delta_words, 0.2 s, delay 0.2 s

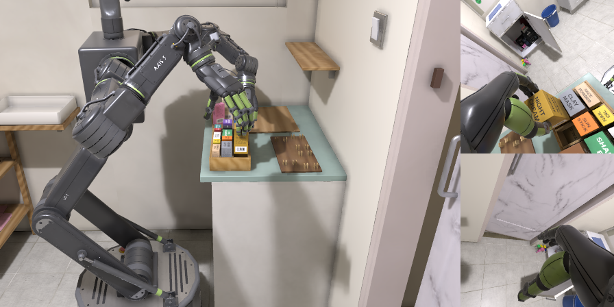R -5 365 904, 0 100 -1, 87 0 -49, 96, tips 15 -12 123, 21 106 124, 4 106 125, -13 107 122, -28 104 102. L 38 556 1297, 0 100 3, 4 -3 100, 52, tips 17 -11 125, 22 -77 124, 4 -77 125, -10 -40 66, -22 -39 60. Base. Camera 708, 0 45 89, 100 0 0

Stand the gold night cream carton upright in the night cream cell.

R right 0t500500500 L down 8 near 1 tipaway 1 close 15t500495500i500503500m500502500r500500500l500500500 B500500500
